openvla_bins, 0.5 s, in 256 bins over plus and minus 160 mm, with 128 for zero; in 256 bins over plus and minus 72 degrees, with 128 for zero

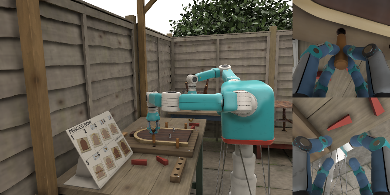R 360 70 1849, 3 99 15, 99 -1 -12, 41, tips 0 -27 123, 27 0 123, 0 27 123, -27 0 123. L 45 211 1440, 4 99 15, 73 -13 67, 12, tips 0 13 122, 13 0 122, 0 -13 122, -13 0 122. Base. Camera 557, -4 -99 -15

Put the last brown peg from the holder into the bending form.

128 128 128 128 128 128 83 128 128 128 128 128 128 128 128 128 128 128 128 128 129 130 128 128 128 0 128 128 128 128 128 128 128 128 128 128 128 128 128 128 128
